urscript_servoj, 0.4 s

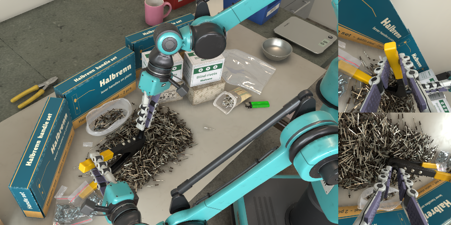R joints -7 37 127 14 75 -135, 664 -37 99, 23 27 -93, 60 72 35, 15. L joints 14 68 139 82 74 -18, 783 111 105, 49 -86 -14, -23 -28 93, 21. Torso joints 28. Camera 631 619 870, -4 -67 -74, -100 1 4
servoj([-0.1242, 0.6503, 2.2108, 0.2526, 1.3030, -2.3554]) # right
rq_move(222) # right
servoj([0.2390, 1.1834, 2.4178, 1.4311, 1.2963, -0.3063]) # left
rq_move(208) # left
set_torso([0.028])

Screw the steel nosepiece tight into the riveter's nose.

servoj([-0.1224, 0.6502, 2.2138, 0.2566, 1.3018, -2.5556]) # right
rq_move(255) # right
rq_move(255) # left
